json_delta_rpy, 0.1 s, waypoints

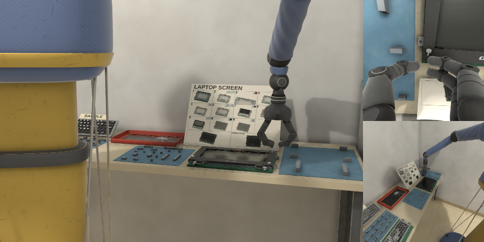R 522 -856 31, 0 0 -100, 39 92 0, 15, tips 0 -19 159, 15 18 161, -15 18 160. Base. Camera -1107 -268 442, 98 -12 -18, -12 -99 0

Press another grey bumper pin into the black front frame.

{"arm": {"position": {"x": 7.4, "y": -13.5, "z": -8.7}, "thumb": {"thumb_x": 0.0, "thumb_y": -0.1, "thumb_z": 0.0}, "index": {"index_x": 0.0, "index_y": -0.3, "index_z": -0.2}, "middle": {"middle_x": 0.0, "middle_y": -0.6, "middle_z": -0.8}}}
